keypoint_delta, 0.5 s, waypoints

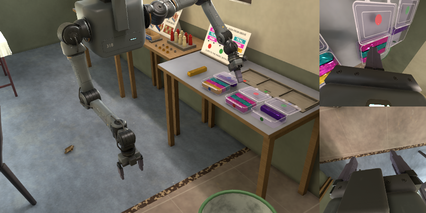R -210 1105 1150, 0 100 0, -85 0 -52, 94. L 426 949 1723, 21 76 -61, 27 -64 -71, 0. Base. Camera 1857, -4 54 84, 100 6 0

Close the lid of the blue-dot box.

R501500500 L498499520483499493486504501 B500500500
